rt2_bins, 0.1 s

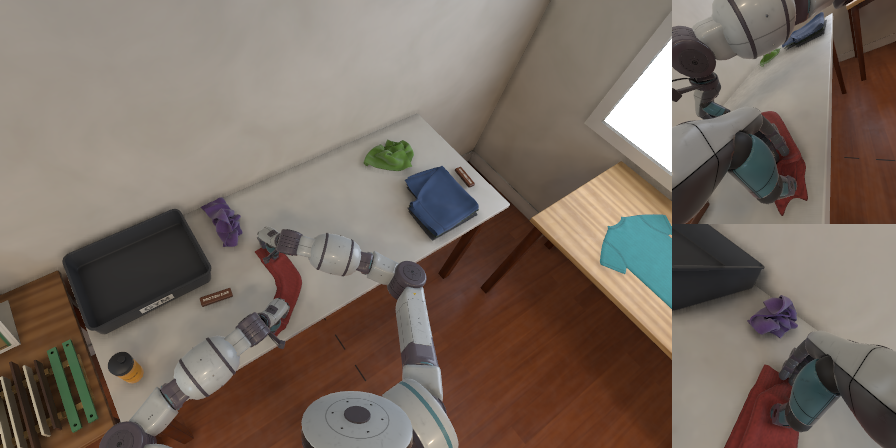R 927 -160 25, 4 0 -100, 100 5 4, 43, tips 21 24 153, 29 87 155, 6 87 154. L 644 -45 27, 3 -3 -100, -57 82 -4, 37, tips 21 -29 153, 30 -87 154, 6 -87 154. Base. Camera 142 183 1546, 41 -36 -84, -55 -83 8

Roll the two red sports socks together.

0 128 128 128 128 128 128 173 128 129 128 128 128 128 128 128 128 128 128 128 128 128 128 175 128 128 128 128 128 128 128 128 128 128 128 128
